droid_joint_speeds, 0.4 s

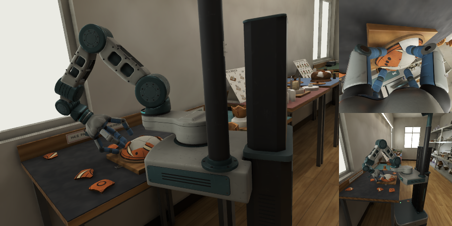R joints 9 -29 35 114 21 76 143, 395 -14 69, -65 -33 -69, -51 -49 71, 72, tips 0 -43 156, 49 0 157, 0 49 157, -49 0 157. Torso joints 565. Base. Camera -217 678 371, 47 -86 -22, -88 -46 -11

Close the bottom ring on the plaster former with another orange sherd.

[0.03, -0.10, -0.03, -0.30, 0.30, 0.25, -0.29, 0.35, 0.000, 0.019, 0.002, 0.000, 0.000, 0.000, 0.000, 0.000, 0.000, 0.000, 0.000, 0.000, 0.000, 0.000, 0.000, 0.002]
